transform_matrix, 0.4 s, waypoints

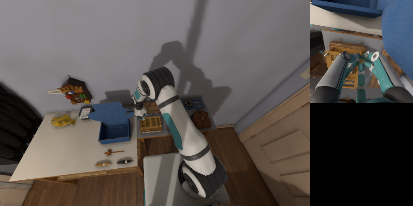R 554 237 965, 0 0 -100, 70 -71 0, 13, tips 0 -15 147, 13 -4 146, 9 12 146, -8 11 147, -13 -5 146. Base. Camera 18 181 1829, 62 -7 -78, -11 -99 0
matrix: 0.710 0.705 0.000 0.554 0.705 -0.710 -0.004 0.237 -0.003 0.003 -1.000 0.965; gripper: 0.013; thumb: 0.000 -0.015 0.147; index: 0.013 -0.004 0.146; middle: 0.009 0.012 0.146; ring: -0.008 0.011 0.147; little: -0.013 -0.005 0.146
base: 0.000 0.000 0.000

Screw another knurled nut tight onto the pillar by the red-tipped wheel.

matrix: 0.605 0.796 -0.001 0.554 0.796 -0.605 -0.005 0.237 -0.005 0.002 -1.000 0.965; gripper: 0.015; thumb: 0.000 -0.016 0.147; index: 0.014 -0.004 0.146; middle: 0.009 0.013 0.146; ring: -0.010 0.013 0.147; little: -0.014 -0.005 0.147
